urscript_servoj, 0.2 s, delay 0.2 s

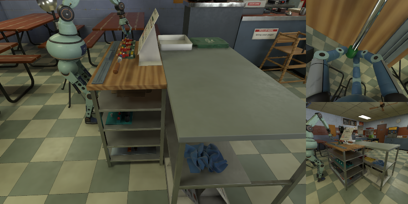R joints -30 30 107 -16 28 -136, 448 241 909, 17 1 -99, -99 2 -17, 14, tips 0 -34 146, 7 2 146, -4 1 147. Torso joints 288. Base. Camera 662 -1657 1332, 3 83 -56, 100 -3 0
servoj([-0.5152, 0.5311, 1.8676, -0.2873, 0.4963, -2.3764])
rq_move(230)
set_thumb([0.000, -0.034, 0.146])
set_index([0.007, 0.002, 0.146])
set_middle([-0.004, 0.001, 0.147])
set_torso([0.288])
set_base([0.000, 0.000, 0.0000])

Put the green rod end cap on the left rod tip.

servoj([-0.4941, 0.5227, 1.8830, -0.2318, 0.4666, -2.4571])
set_thumb([0.000, -0.024, 0.143])
set_index([-0.007, -0.004, 0.137])
set_middle([0.010, -0.006, 0.137])
